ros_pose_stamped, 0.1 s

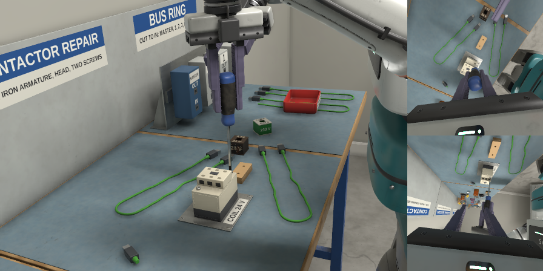R 431 -145 260, 17 89 -43, -98 19 0, 55. L 392 -1 212, 0 0 -100, -89 -46 -1, 29. Base. Camera 218 734 478, 27 -88 -40, -96 -26 -7
right_pose: {position: {x: 0.4312, y: -0.1453, z: 0.2598}, orientation: {x: -0.537, y: 0.652, z: 0.341, w: 0.413}}
right_gripper: {position: 0.0548}
left_pose: {position: {x: 0.3919, y: -0.0005, z: 0.2124}, orientation: {x: -0.853, y: 0.522, z: -0.001, w: 0.003}}
left_gripper: {position: 0.0289}
base: {forward: 0.0000, left: 0.0000, turn_left: 0.000}

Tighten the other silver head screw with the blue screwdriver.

right_pose: {position: {x: 0.4313, y: -0.1453, z: 0.2596}, orientation: {x: -0.537, y: 0.652, z: 0.341, w: 0.413}}
left_pose: {position: {x: 0.3927, y: -0.0007, z: 0.2114}, orientation: {x: -0.701, y: 0.713, z: 0.000, w: 0.001}}
left_gripper: {position: 0.0000}
